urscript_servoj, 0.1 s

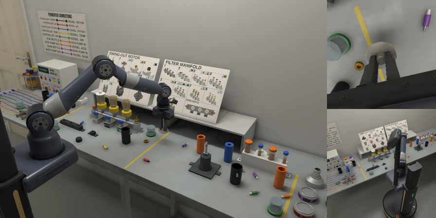R joints 35 62 52 0 66 -35, 553 -346 94, 0 0 -100, -1 -100 0, 16. Torso joints 576. Base. Camera -588 -1071 853, 76 48 -43, 53 -85 -1
servoj([0.6131, 1.0738, 0.9108, 0.0047, 1.1577, -0.6053])
rq_move(217)
set_torso([0.576])
set_base([0.000, 0.000, 0.0000])

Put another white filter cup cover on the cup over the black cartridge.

servoj([0.5890, 0.9845, 0.9219, 0.0047, 1.2397, -0.5807])
rq_move(233)
set_base([0.000, 0.000, 0.0001])
